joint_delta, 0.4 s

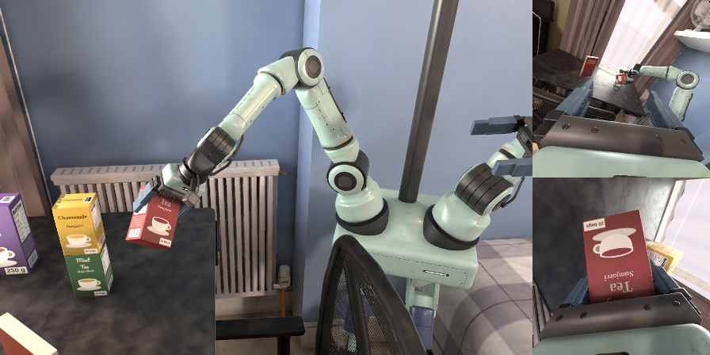R joints 91 2 62 104 112 -42 -31, 306 -572 1025, 18 -64 -74, 59 -53 61, 83. L joints -38 -26 -29 121 57 59 101, 261 88 1253, 29 -96 -7, -90 -29 33, 94. Torso joints 303. Camera 1016 -91 1530, -85 -26 -45, -29 96 1

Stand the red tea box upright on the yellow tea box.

R502464484476516514264499
